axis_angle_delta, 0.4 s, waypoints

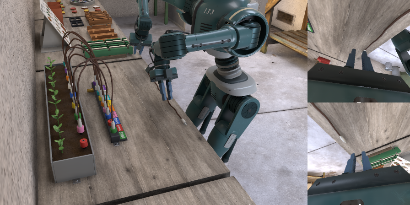R 312 -330 125, 3 -51 -86, 98 -14 12, 19. L 308 110 85, 1 53 -85, -97 -21 -14, 19. Base. Camera 729 1196 744, -27 -82 -51, -95 31 0

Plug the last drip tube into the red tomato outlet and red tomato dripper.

right position: -4.5 1.3 -6.5; rotation: -0.82 0.42 0.40 17.6
left position: -3.7 5.2 -3.2; rotation: 0.72 0.51 -0.48 17.8
base: 0.0 0.0 0.0
